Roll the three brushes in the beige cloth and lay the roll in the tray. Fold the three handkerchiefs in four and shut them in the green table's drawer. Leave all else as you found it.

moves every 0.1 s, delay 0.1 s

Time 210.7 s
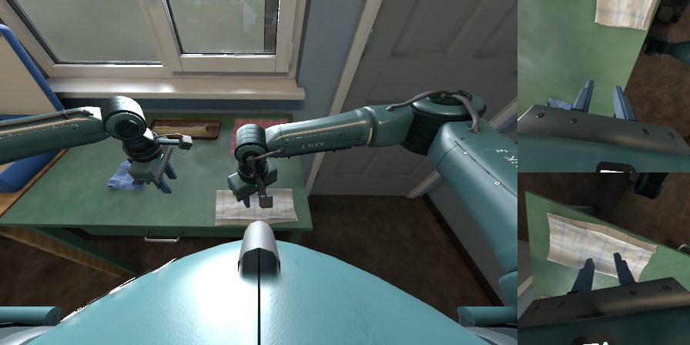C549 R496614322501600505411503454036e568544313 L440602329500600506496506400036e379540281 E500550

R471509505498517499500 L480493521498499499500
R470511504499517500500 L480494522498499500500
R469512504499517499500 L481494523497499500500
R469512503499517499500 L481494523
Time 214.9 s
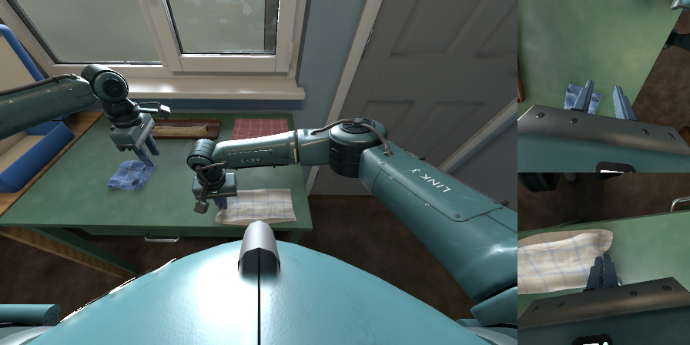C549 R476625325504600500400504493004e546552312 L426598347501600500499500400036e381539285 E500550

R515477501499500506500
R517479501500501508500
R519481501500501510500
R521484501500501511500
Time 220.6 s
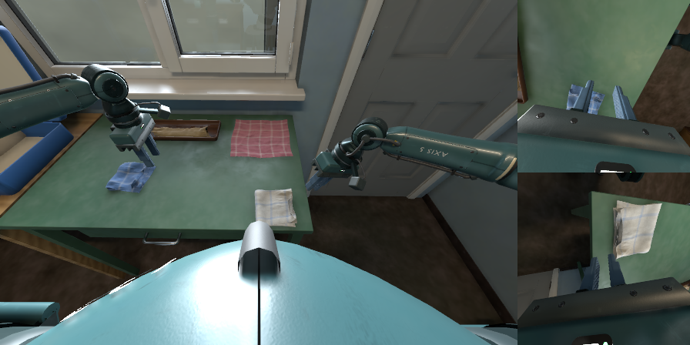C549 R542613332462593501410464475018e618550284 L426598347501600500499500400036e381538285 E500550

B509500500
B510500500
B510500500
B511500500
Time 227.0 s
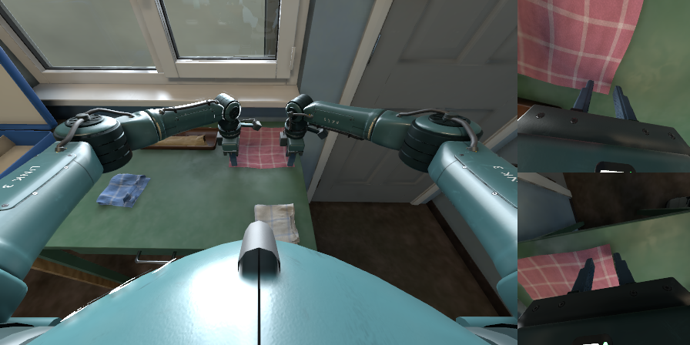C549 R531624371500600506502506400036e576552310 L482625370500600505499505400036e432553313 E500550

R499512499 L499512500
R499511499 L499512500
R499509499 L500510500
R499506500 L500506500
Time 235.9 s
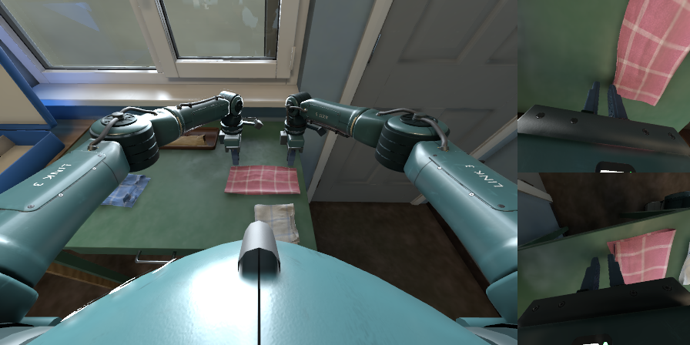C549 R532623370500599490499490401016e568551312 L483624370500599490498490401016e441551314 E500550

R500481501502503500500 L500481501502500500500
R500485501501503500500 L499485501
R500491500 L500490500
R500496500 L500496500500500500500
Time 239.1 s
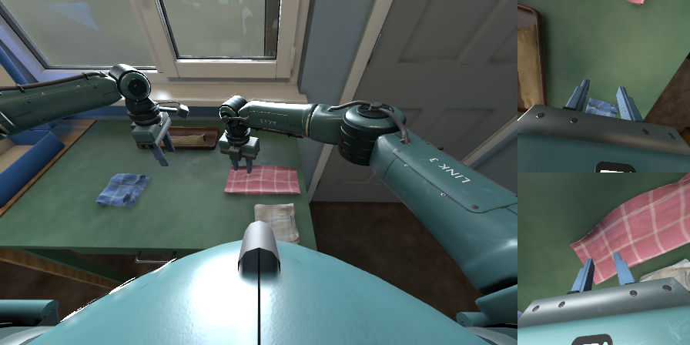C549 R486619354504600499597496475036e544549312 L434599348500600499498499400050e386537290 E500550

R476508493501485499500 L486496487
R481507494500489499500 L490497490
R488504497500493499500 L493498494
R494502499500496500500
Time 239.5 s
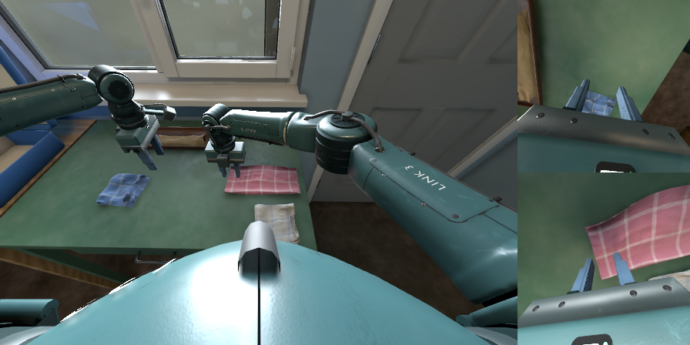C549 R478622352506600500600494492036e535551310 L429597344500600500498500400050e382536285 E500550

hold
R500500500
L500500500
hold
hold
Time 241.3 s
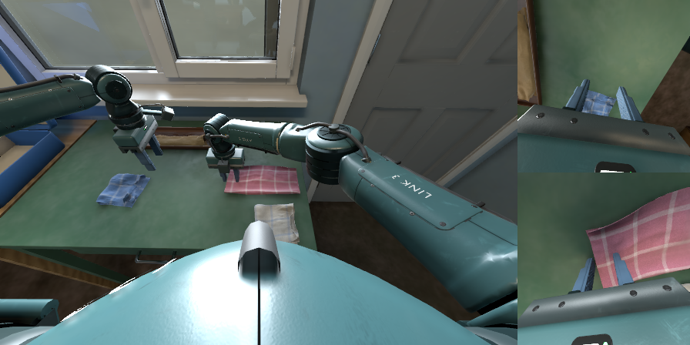C549 R478629353504600500600496492031e533555308 L429597344500600500498500400050e382536285 E500550

R507502500500500499494
R507502500
R506502500500500499494 L500500500
hold
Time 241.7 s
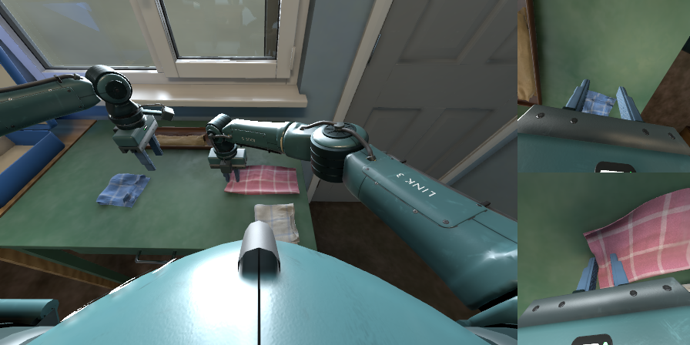C549 R481629353505600500600495492019e535554309 L429597344500600500498500400050e382536285 E500550

R502502499500500500494
hold
R500502500500500500496
hold
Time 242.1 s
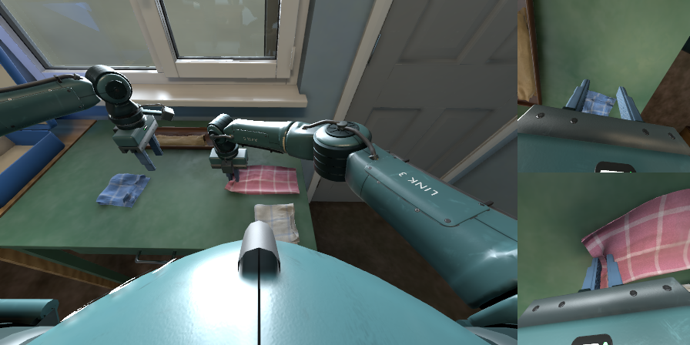C549 R481629353505600501600495492010e536554309 L429597344500600500498500400050e381536285 E500550

R500503499499500500497
hold
R500503499500501500497
hold
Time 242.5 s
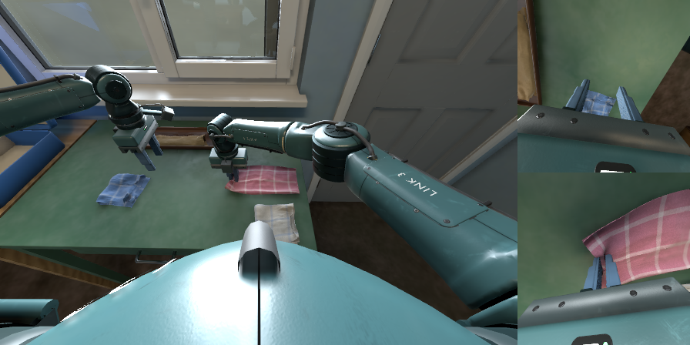C549 R481629353505600500600495492009e535554309 L429597344500600500498500400050e381536285 E500550

hold
R501503499499500500497
hold
hold
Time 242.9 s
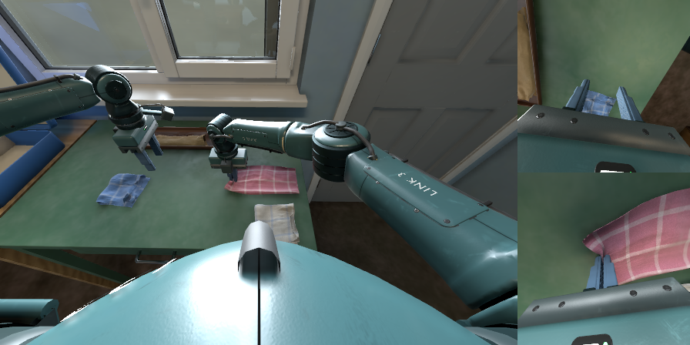C549 R481629353505600500600495491003e535554309 L429597344500600500498500400050e381536285 E500550

R501502500
R502499500
R504494499500500500504
R507486499500500502500
R510479500500499503500
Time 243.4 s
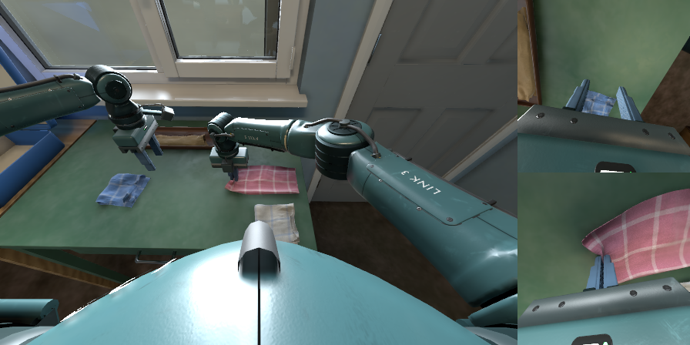C549 R482626353504600500600496492003e539553310 L429597344500600500498500400050e382536285 E500550

R513476500500499504500
R515477499499499506500
R517479500499500508500
R519481500499500510500
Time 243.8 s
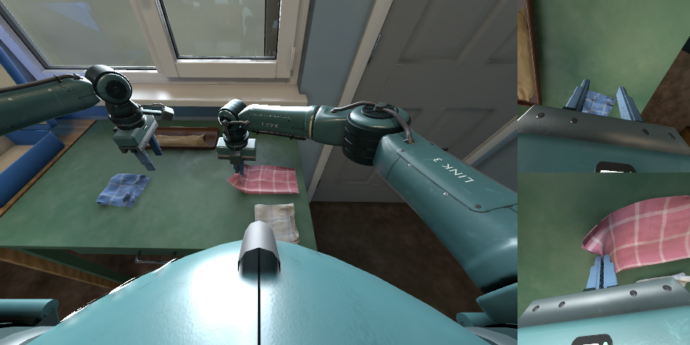C549 R488616353496600500600504493003e553548313 L429597344500600500498500400050e381536285 E500550

R521484499500499511500
R522487499500499512500
R524489499500499512500
R525491499500499512500
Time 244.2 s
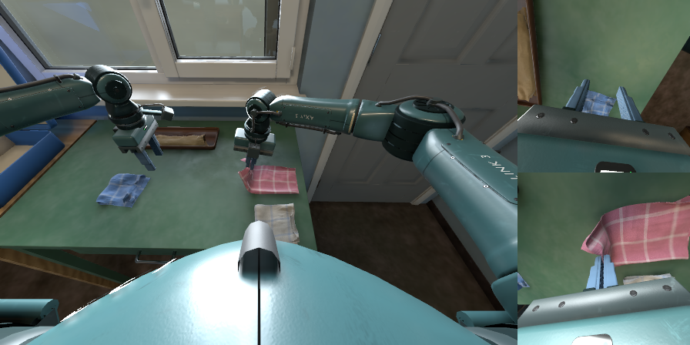C549 R498610352479598501598521494003e572547312 L429597344500600500498500400050e381536285 E500550

R525494499500499511500
R525497500500499511500
R526501500500499511500
R526504500500499511500
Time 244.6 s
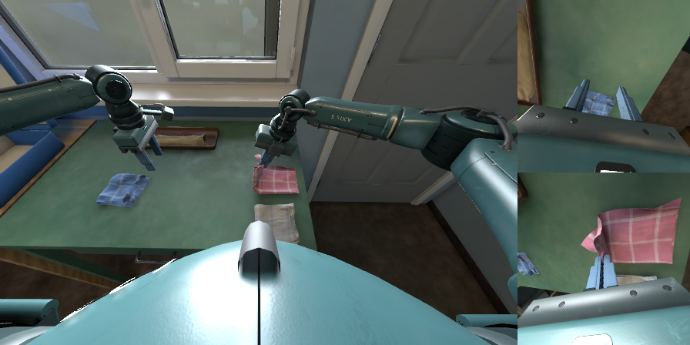C549 R508609352463593501593537496003e588550307 L429597344500600500498500400050e382536285 E500550

R525508499500499511500
R524510499500499510500
R523513500500499510500
R522514500501499509500
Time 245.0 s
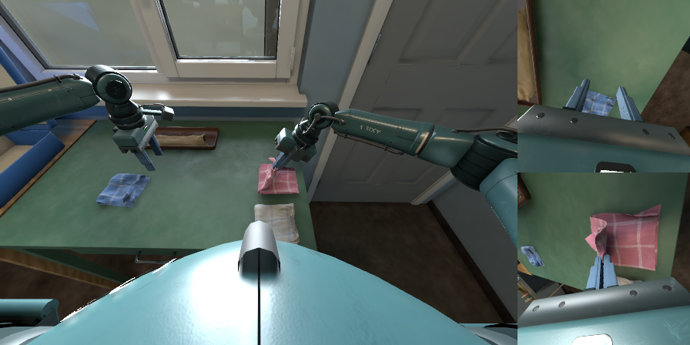C549 R519613351450587500586550497003e599556299 L429597344500600500498500400050e381536285 E500550

R521517500501500509500
R519518500501500508500
R518519500500500507500
R515518499500499507500
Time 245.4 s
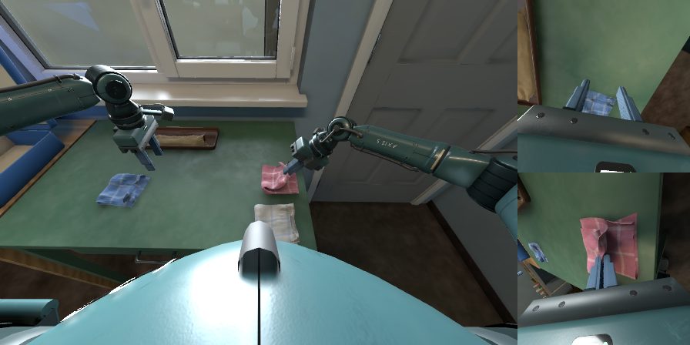C549 R527620351440580501580560498003e605562293 L429597344500600500498500400050e381536285 E500550

R511515499500500505500
R506510500500500503500
R503505500
hold
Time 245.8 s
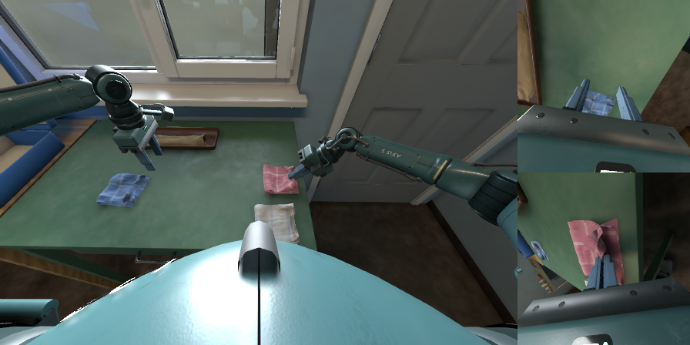C549 R530625351436577501577564499003e606565290 L429597344500600500498500400050e381536285 E500550

R500500500
hold
R500500500500500500514
R500498500
R501497500
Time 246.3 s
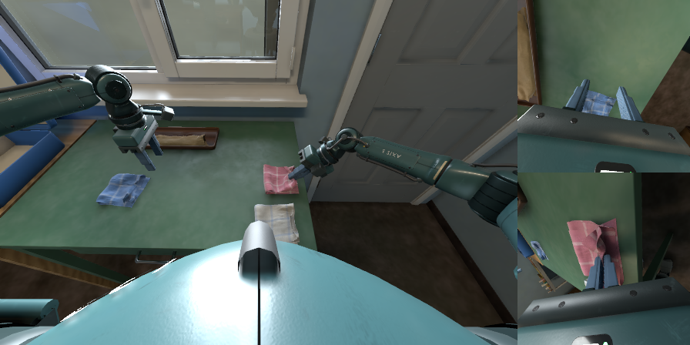C549 R530625351436577501577564499013e606565290 L429597344500600500498500400050e381536285 E500550

hold
R500499500
hold
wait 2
R504500500
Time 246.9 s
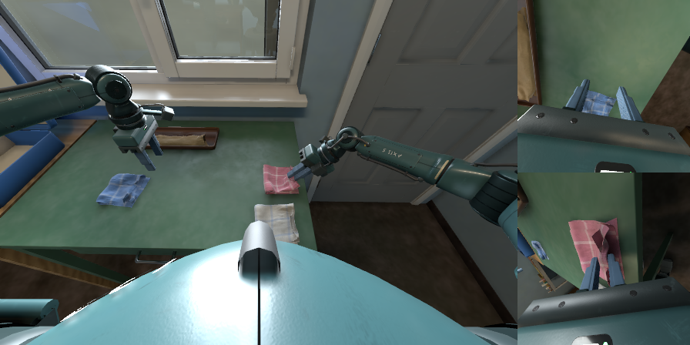C549 R530624351436577501577564499017e607565290 L429597344500600500498500400050e381536285 E500550

R510499500
R520499500500500499500
R525498500500500497500
R522493500500500491500
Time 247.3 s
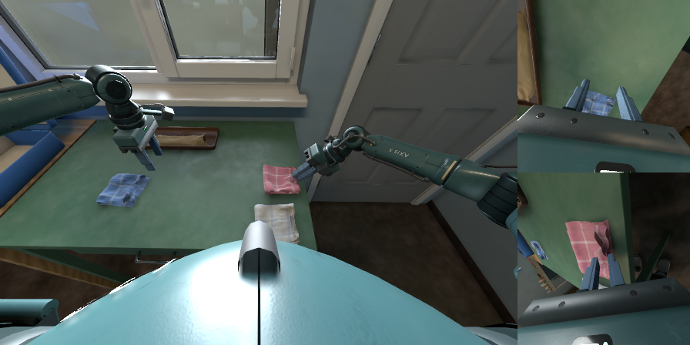C549 R538623351437578501578563498017e610563288 L429597344500600500498500400050e381536285 E500550

R515485500500499486500
R508477501500500483500e500473511
R503475501500500482500
R495477500500500482500
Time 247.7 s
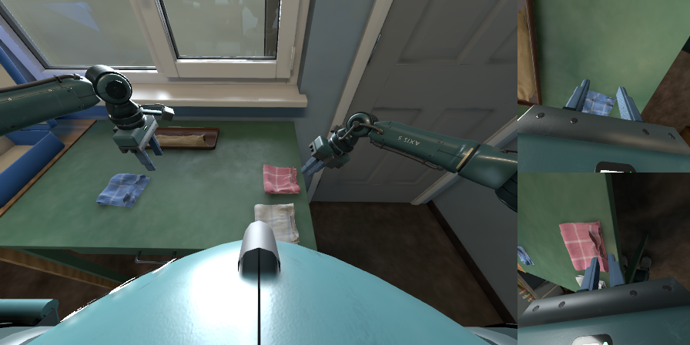C549 R542615351456590501590544499017e610554291 L429597344500600500498500400050e381536285 E500550

R488482500500500483500
R480487501500500485500
R474491501500500487500
R472494501500500490500
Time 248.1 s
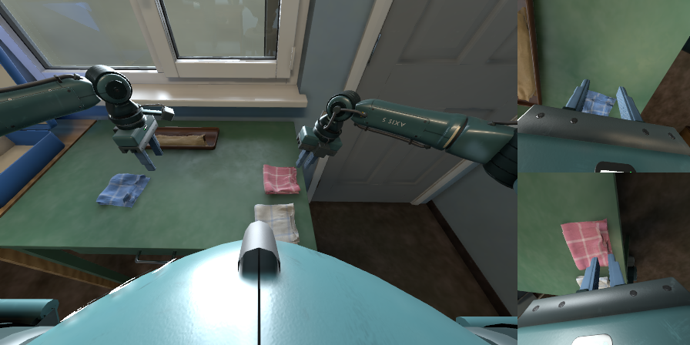C549 R534609351477597501597523498017e601548300 L429597344500600500498500400050e382536285 E500550

R473496500500499492500
R480498500499499495500
R487499501500500497500
R494500500
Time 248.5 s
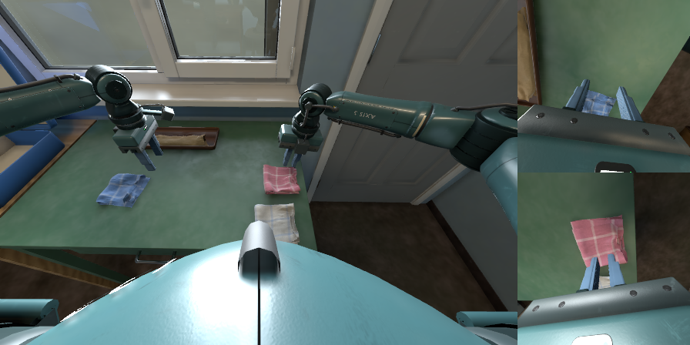C549 R526608352486599500599514499017e592546306 L429597344500600500498500400050e382536285 E500550

R498500500
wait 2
R496501500500500499521
R491502500500500497500
R483505500500500494500
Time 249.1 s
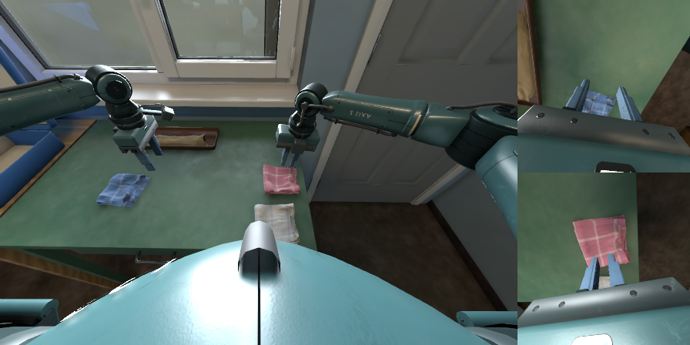C549 R524608352487599500599513499025e589546307 L429597344500600500498500400050e381536285 E500550

R478509501500500492500
R476514501500500491500
R477518501500500490500
R482522500500500491500
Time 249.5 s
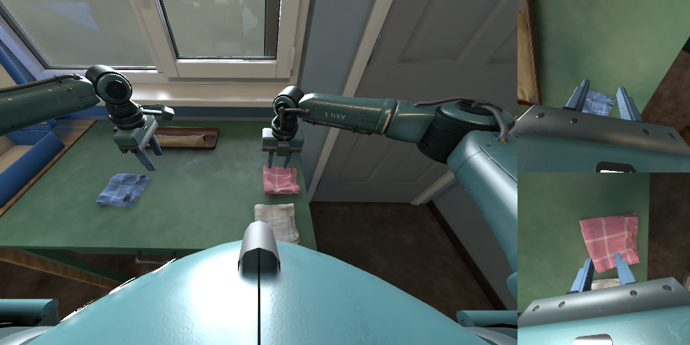C549 R515612352499600500600501498038e575547312 L429597344500600500498500400050e382536285 E500550

R486523501500500493500
R492519501500500495500
R496513501
R499507500
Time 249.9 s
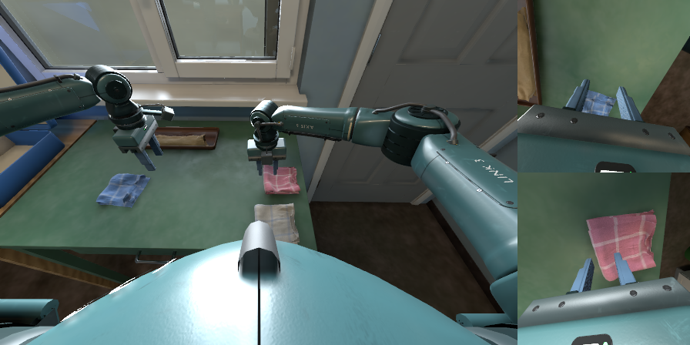C549 R510621353509600500600491498038e566550313 L429597344500600500498500400050e382536285 E500550

hold
hold
hold
R500501500
R500504500
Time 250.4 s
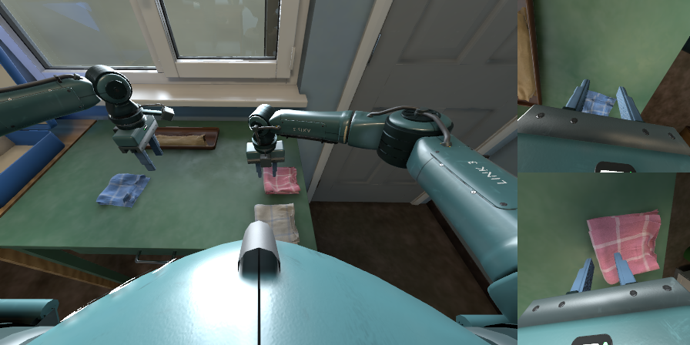C549 R510622353508600500600492499038e566551313 L429597344500600500498500400050e382536285 E500550

R500508500
R500511500
R500512500
R500512500
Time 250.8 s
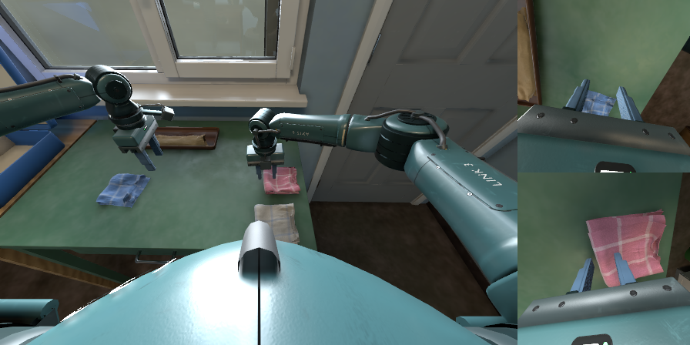C549 R510626353508600500600492498038e565553312 L429597344500600500498500400050e382536285 E500550

R500509500
R500506500
hold
hold
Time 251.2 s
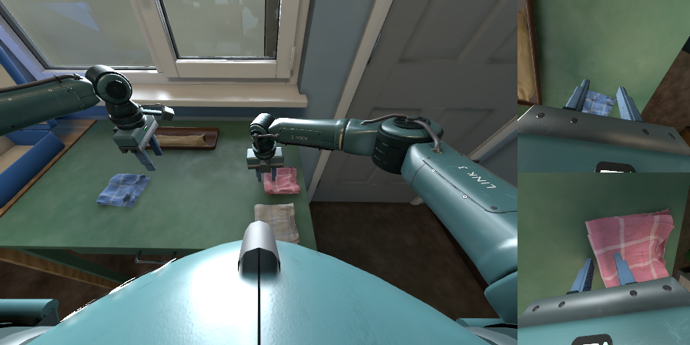C549 R510628353508600500600492499038e565554312 L429597344500600500498500400050e381536285 E500550

hold
R502502500500500499495
R504502500
R507502500500500499495
R509502500
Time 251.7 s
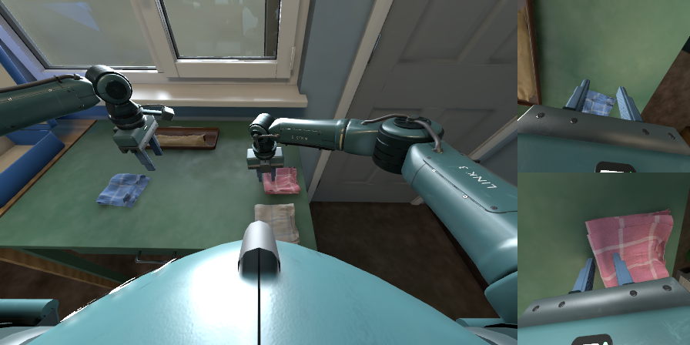C549 R511628353508600500600492499030e566554312 L429597344500600500498500400050e382536285 E500550

R508502500500500499495
R507502500
R506502500499500499495
hold
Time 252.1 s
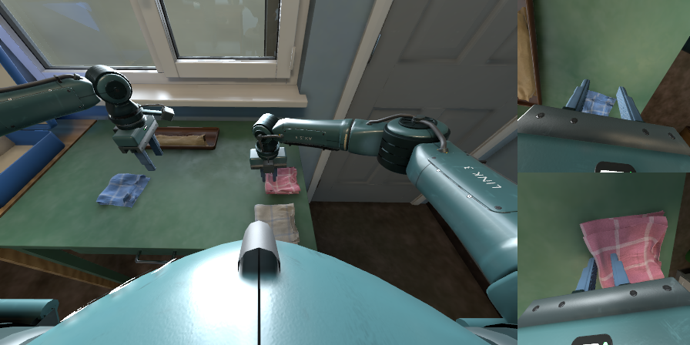C549 R512629353508600500600492499021e567554312 L429597344500600500498500400050e382536285 E500550

R503502500500501499495
hold
R501502500500500500495
hold
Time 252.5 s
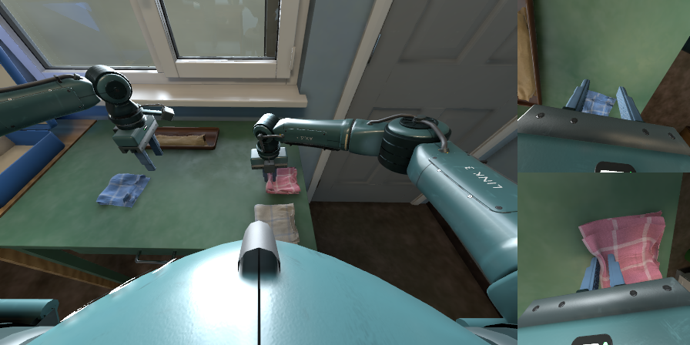C549 R513629353508600500600492498013e567554312 L429597344500600500498500400050e382536285 E500550

R501502499500500500496
hold
R501502500499500499497
hold
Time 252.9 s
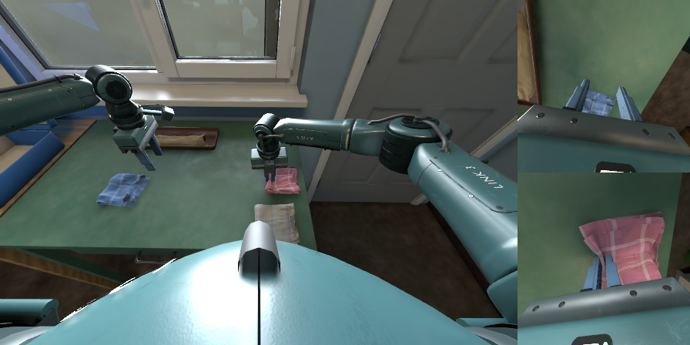C549 R513628353509600500600491499005e567554312 L429597344500600500498500400050e382536285 E500550

R501503500500500500497
hold
R501502499
hold
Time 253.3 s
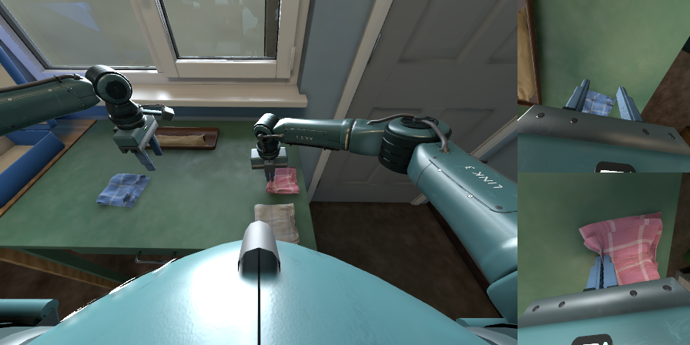C549 R513628353509600501600491499003e568554312 L429597344500600500498500400050e382536285 E500550

hold
R502498499499500500505
R503493499
R503484500500500502500
R504476500
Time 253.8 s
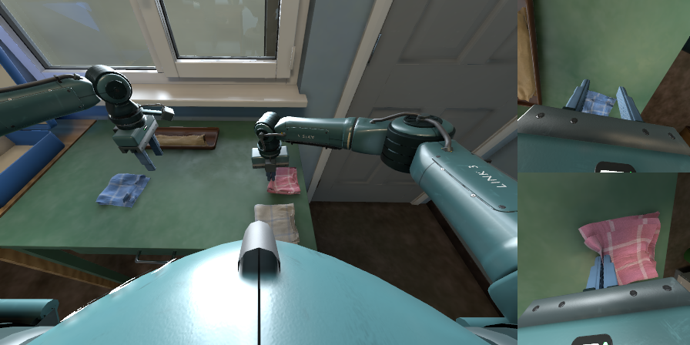C549 R514625352508600500600492499003e570552312 L429597344500600499498499400050e382536285 E500550

R507472500500500503500
R508471499499500503500
R510471498499500503500
R511472498500500503500
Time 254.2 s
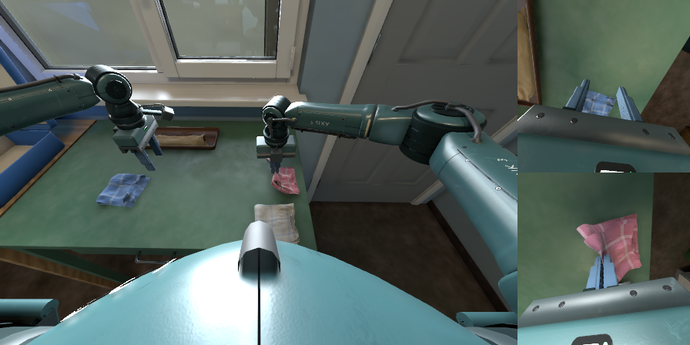C549 R517613352504600500600496499003e577546311 L429597344500600500498500400050e381536285 E500550

R511472497500500503500
R510472497500500502500
R507472495
R506472493
